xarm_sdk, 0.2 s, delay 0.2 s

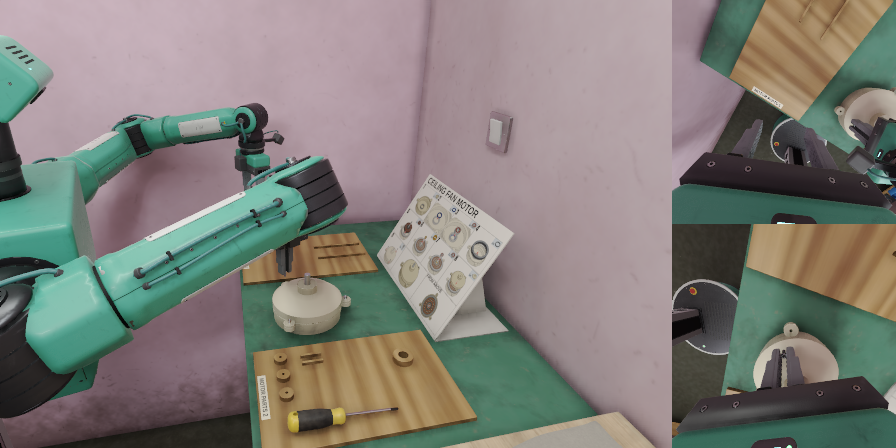R 548 152 101, -1 0 -100, 97 25 -1, 8. L 539 348 231, -1 0 -100, 16 -99 0, 62. Base. Camera 207 -744 651, 43 80 -41, 88 -47 2
right.set_servo_cartesian([548.4, 152.0, 101.5, -179.5, -0.2, 104.3])
right.set_gripper_position(62)
left.set_servo_cartesian([539.0, 348.2, 231.2, -179.9, 0.7, 9.3])
left.set_gripper_position(476)
base.move(0.0, 0.0, 0.0)

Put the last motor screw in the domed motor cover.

right.set_servo_cartesian([558.2, 170.9, 76.1, -180.1, -0.4, 100.8])
right.set_gripper_position(55)
left.set_servo_cartesian([539.0, 347.6, 231.5, -179.8, 0.7, 9.3])
